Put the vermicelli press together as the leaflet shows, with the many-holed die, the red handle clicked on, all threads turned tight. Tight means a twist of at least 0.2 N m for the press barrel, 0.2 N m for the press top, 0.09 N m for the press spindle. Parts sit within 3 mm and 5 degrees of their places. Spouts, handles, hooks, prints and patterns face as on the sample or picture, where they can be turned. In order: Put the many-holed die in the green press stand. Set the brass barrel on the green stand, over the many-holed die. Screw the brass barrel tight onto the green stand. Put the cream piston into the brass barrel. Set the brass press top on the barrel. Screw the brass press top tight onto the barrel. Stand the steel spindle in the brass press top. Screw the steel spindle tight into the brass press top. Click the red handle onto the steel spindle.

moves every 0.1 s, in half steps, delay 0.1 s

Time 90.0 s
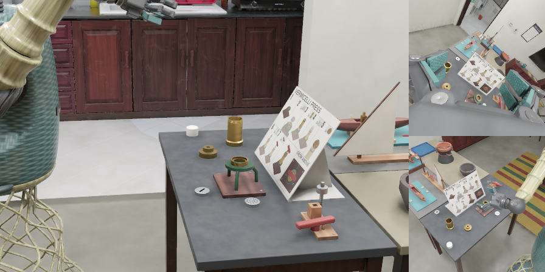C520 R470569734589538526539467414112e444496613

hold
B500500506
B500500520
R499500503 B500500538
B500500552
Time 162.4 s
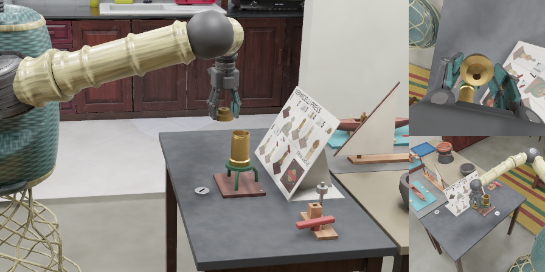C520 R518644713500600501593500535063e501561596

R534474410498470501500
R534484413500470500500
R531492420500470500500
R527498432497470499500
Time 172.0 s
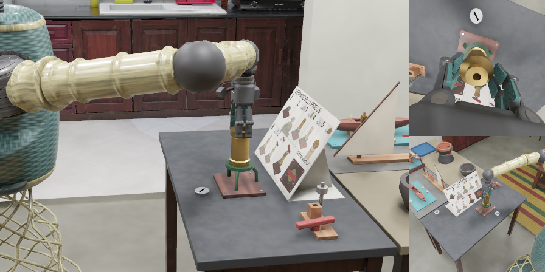C520 R528647681500600501502499600064e496571567

R500500500498602501500
R500500500498602501500e498490501
R499500498498600501500
R499500498498600501500
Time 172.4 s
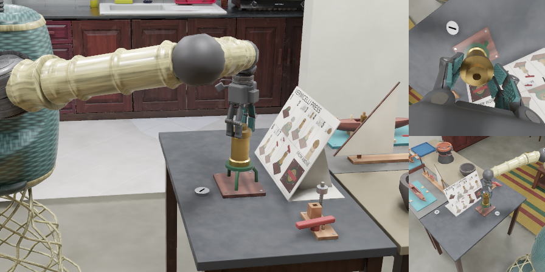C520 R528647681500600501571499570064e496568567

R499500498498600501500
R499500498498600501500
R499500498498600501500e499488506
R499500498499602503500
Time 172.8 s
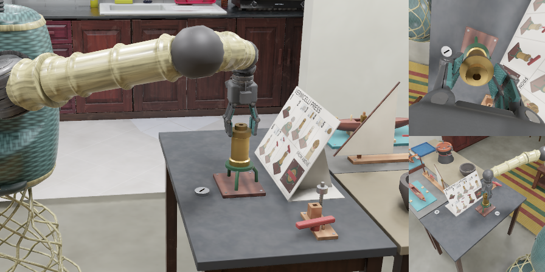C520 R528647681501600500600499501064e495564568

R499500498499602503500
R497500499499600503500
R497500499499600503500
R497500499501600502500e496486505
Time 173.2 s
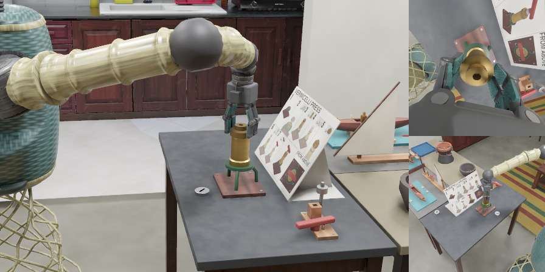C520 R528647681501600500572499431064e494560570

R497500499501600502500
R497500499501602502500
R497500499501602502500
R497500499501600502500
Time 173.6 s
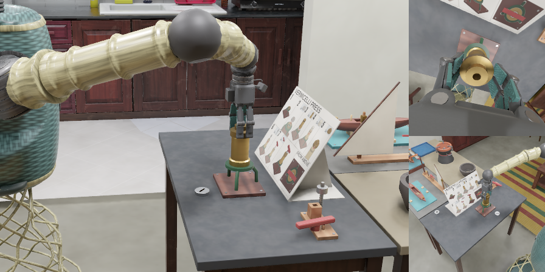C520 R528647681501600499504499400064e493555572

R497500499501600502500e496484505
R497500499501600502500
R497500499500602500500
R497500499500604500500
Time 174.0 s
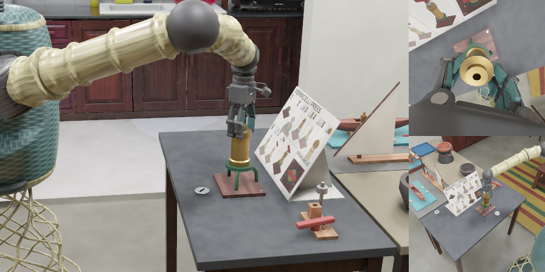C520 R528647681500600499433500426064e492550574

R497500499500606500500e492476510
R497500499500606500500
R498500501500590500500
R498500501500564500500
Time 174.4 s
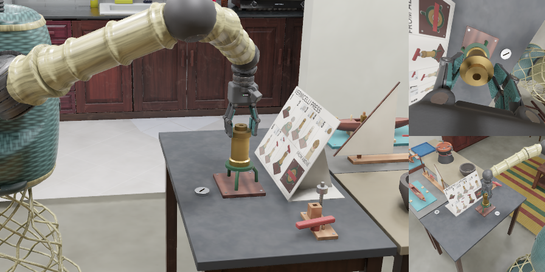C520 R528647681500600500400500492064e490544577

R498500501500538500500
R498500501500516500500
hold
hold
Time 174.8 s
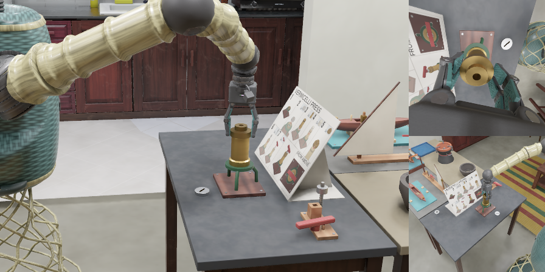C520 R528647681500600500400500510064e489542578

R498500501500494500513
R498500501500482500500
R500500500500448500500
R500500500500412500500e509530484
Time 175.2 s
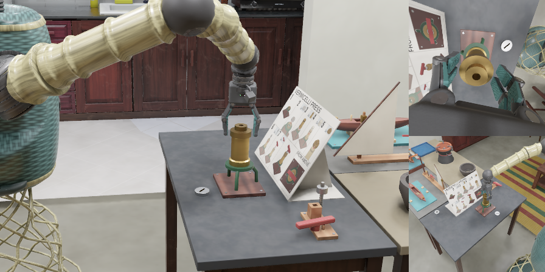C520 R528647681500600500400500490077e490544577

R500500500500398500500
R500500500500396500500
R498498501502396499500
R498500501502398499500
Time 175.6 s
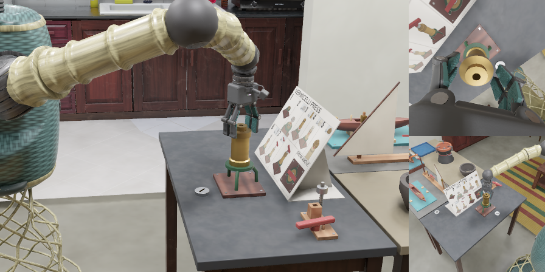C520 R528647681500600500437500423077e492550574

R500500500500400500500e508530487
R500500500500400500500
R498500501500400500500
R498498501500398500500
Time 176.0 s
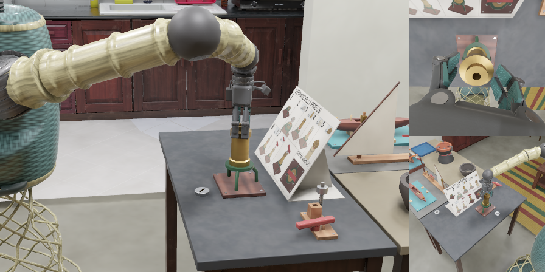C520 R528647681500600500508500400077e493556571

R500500500500398500500
R501500502500400500500e506526491
R498500501500400500500
R500500500500400500500
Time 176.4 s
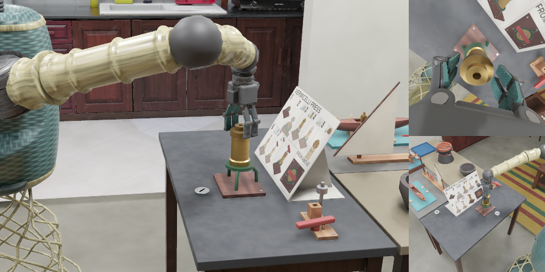C520 R528647681500600500575500434077e494561570

R500500500500400500500
R498500501500400500500
R498500501500400500500
R500498500501400502500e503522491
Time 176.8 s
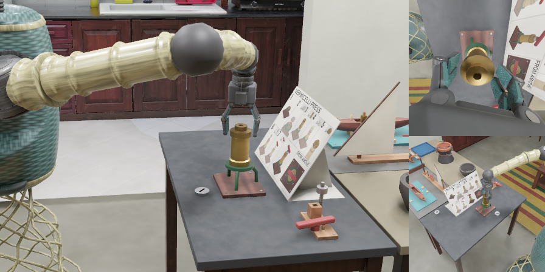C520 R528647681500600500600500505077e495564569

R500498500501400502500
R500502500500400500500
R499500503500398500500
R498500501500398500500
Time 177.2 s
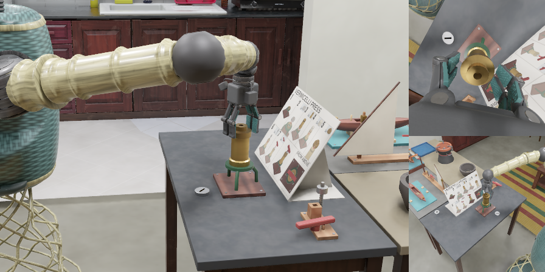C520 R528647681500600500568500573077e496568568

R498500501500400500500e503520493
R500500500500400500500
R500500500500400500500
R498498501502400499500
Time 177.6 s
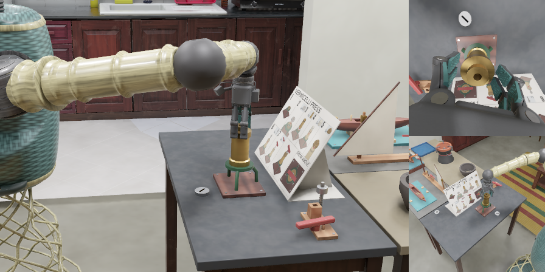C520 R528648681500600500499500600077e496572567

R498498501500400500500
R500500500500400500500e502516496
R501500502500400500500
R500500500500420500500
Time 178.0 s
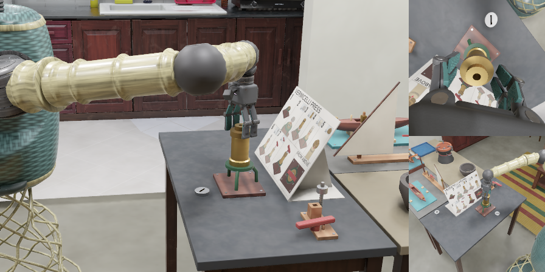C520 R528647681500600500430500571077e497574566

R498500501500446500475
R498500501500474500500
R500498500500502500500
R500498500500542500500
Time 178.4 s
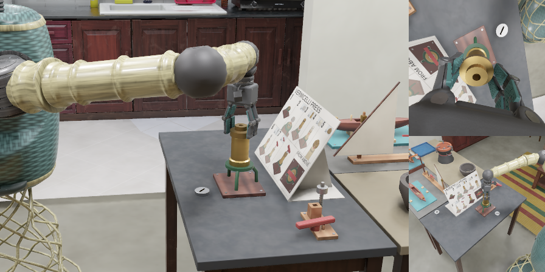C520 R528647681500600500415500553064e497575566

R500500500500580500500e499498498
R500500500500596500500
R500500500500600500500
R500500500500602500500
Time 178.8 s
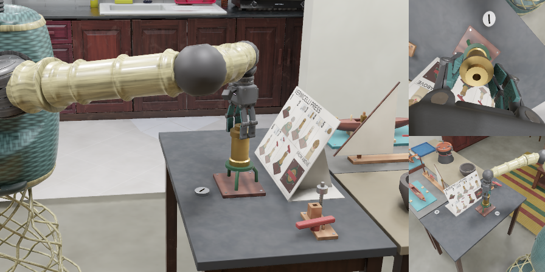C520 R528648681500600500467500594064e496573566

R500500500500602500500
R500500500500600500500e497488499
R500500500500600500500
R502500499498602501500
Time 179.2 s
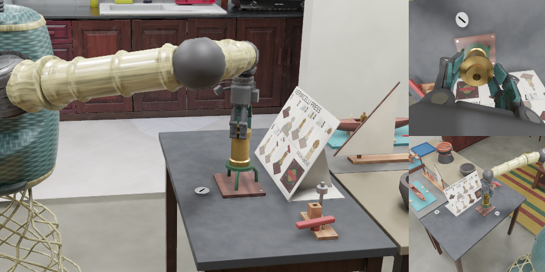C520 R528648681500600501542499591064e496570567

R501500497498602501500e498488504
R501500497498600501500
R501500497498600501500
R499500498498600501500
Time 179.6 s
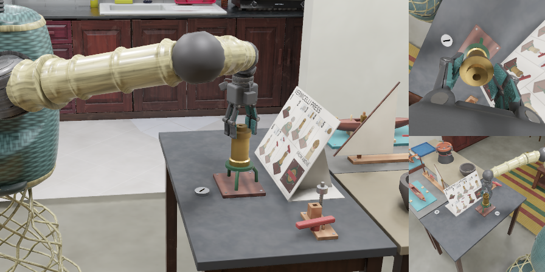C520 R528648682500600501593499536063e495566568

R499500498498600501500e498486504
R498500497498602501500
R498500497498602501500
R498500497499600503500
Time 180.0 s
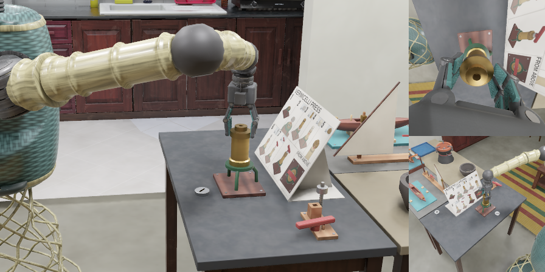C520 R528648682501600500592499460063e495563569

R498500497499600503500e498486504
R496500498499600503500
R496500498501600502500
R496500498501602502500
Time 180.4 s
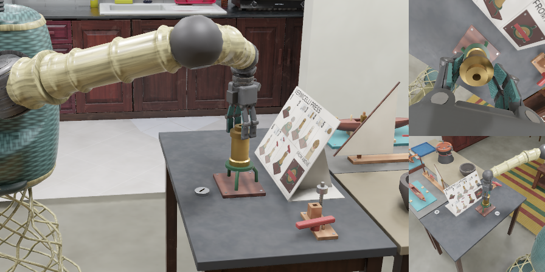C520 R529648681501600500539500408063e494558571

R496500498501602502500e495484503
R496500498501600502500
R496500498501600502500
R497500499501600502500
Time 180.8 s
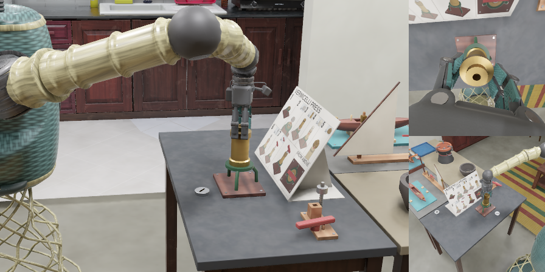C520 R529648681501600499464500407064e493553573

R496500501501602502500e494482506
R496500501500604500500
R497500499500606500500
R497500499500606500500
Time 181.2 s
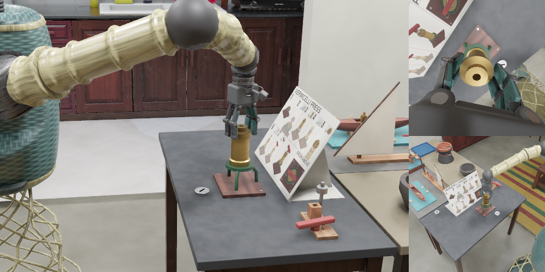C520 R528648681500600500408500460064e491548575

R497500499500588500500
R498500501500562500500e494486506
R498500501500536500500
hold
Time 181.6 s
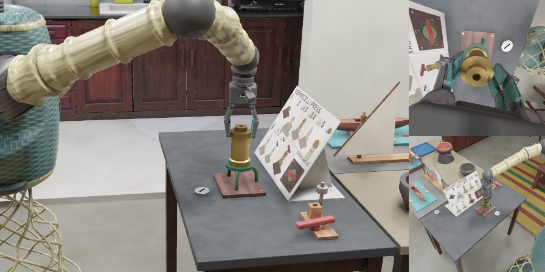C520 R528648681500600500400500509063e490544577

hold
R498500501500498500513
R498500501500494500500
R498498501500484500500
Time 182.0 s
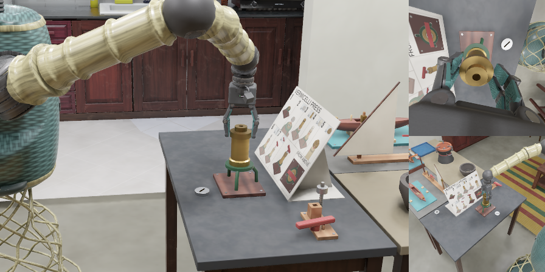C520 R528648681500600500400500509077e490544577

R500498500500448500500
R500500500500412500500
R500502500500396500500
R498500501500394500500
